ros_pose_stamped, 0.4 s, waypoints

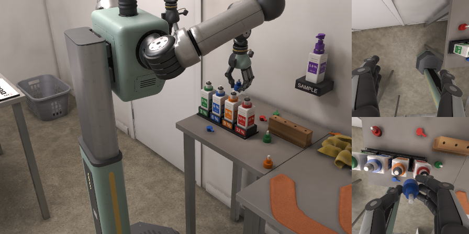R 485 -71 1071, 0 0 -100, 40 -91 0, 31, tips 0 -24 145, 23 20 146, 0 25 147, -23 19 146. L 442 428 1157, 0 0 -100, 0 -100 0, 126, tips 0 76 145, 23 -74 147, 0 -74 147, -23 -74 147. Base. Camera -411 -1212 1720, 41 78 -48, 88 -48 -3
right_pose: {position: {x: 0.4853, y: -0.0709, z: 1.0714}, orientation: {x: 0.978, y: 0.206, z: -0.001, w: 0.000}}
right_gripper: {position: 0.0314}
right_thumb: {thumb_x: 0.0000, thumb_y: -0.0245, thumb_z: 0.1450}
right_index: {index_x: 0.0230, index_y: 0.0195, index_z: 0.1461}
right_middle: {middle_x: 0.0000, middle_y: 0.0246, middle_z: 0.1471}
right_ring: {ring_x: -0.0230, ring_y: 0.0189, ring_z: 0.1464}
left_pose: {position: {x: 0.4422, y: 0.4277, z: 1.1572}, orientation: {x: 1.000, y: 0.000, z: -0.001, w: 0.000}}
left_gripper: {position: 0.1261}
left_thumb: {thumb_x: 0.0000, thumb_y: 0.0757, thumb_z: 0.1449}
left_index: {index_x: 0.0230, index_y: -0.0741, index_z: 0.1465}
left_middle: {middle_x: 0.0000, middle_y: -0.0741, middle_z: 0.1465}
left_ring: {ring_x: -0.0230, ring_y: -0.0741, ring_z: 0.1465}
base: {forward: 0.0000, left: 0.0000, turn_left: 0.000}

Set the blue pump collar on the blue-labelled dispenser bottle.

right_pose: {position: {x: 0.4827, y: 0.0225, z: 1.0618}, orientation: {x: 0.924, y: 0.381, z: 0.000, w: -0.004}}
right_gripper: {position: 0.0167}
right_thumb: {thumb_x: 0.0000, thumb_y: -0.0224, thumb_z: 0.1450}
right_index: {index_x: 0.0230, index_y: 0.0200, index_z: 0.1461}
right_middle: {middle_x: 0.0000, middle_y: 0.0196, middle_z: 0.1461}
right_ring: {ring_x: -0.0230, ring_y: 0.0199, ring_z: 0.1464}
left_pose: {position: {x: 0.4420, y: 0.4283, z: 1.1570}, orientation: {x: 1.000, y: 0.000, z: 0.000, w: 0.000}}
